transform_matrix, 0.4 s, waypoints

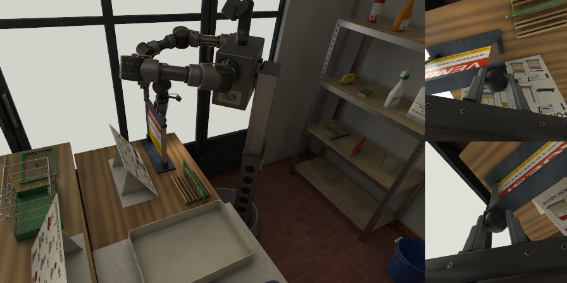R 601 -10 351, 0 0 -100, -31 95 0, 32. L 386 210 350, 0 0 -100, -31 95 0, 32. Base. Camera -186 1386 1165, 19 -79 -59, -95 -29 7
right matrix: -0.950 -0.312 -0.002 0.601 -0.312 0.950 0.002 -0.010 0.001 0.002 -1.000 0.351; gripper: 0.032
left matrix: -0.952 -0.305 -0.004 0.386 -0.305 0.952 0.000 0.210 0.004 0.001 -1.000 0.350; gripper: 0.032
base: 0.000 0.000 0.000

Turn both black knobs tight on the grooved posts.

right matrix: -0.950 -0.313 -0.001 0.600 -0.313 0.950 0.001 -0.010 0.001 0.001 -1.000 0.352; gripper: 0.043
left matrix: -0.952 -0.306 -0.007 0.386 -0.306 0.952 0.005 0.211 0.005 0.007 -1.000 0.350; gripper: 0.043
